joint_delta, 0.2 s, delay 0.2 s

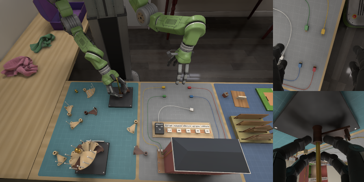R joints -25 -31 46 80 29 -68 -88, 470 30 59, 47 40 -79, -63 78 2, 21, tips 18 -20 146, 18 17 146, -18 11 145, -18 -11 145. L joints 30 -23 68 65 141 137 102, 439 349 139, 13 -16 -98, -99 -1 -13, 126, tips 18 74 147, 18 -74 147, -18 -74 147, -18 74 147. Torso joints 761. Base. Camera 901 72 734, -54 6 -84, 15 99 -3

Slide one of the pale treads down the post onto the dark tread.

R543411528584539462470508t500498501i500506501m500511501r500489501 L500499501501500500500500 B500500500
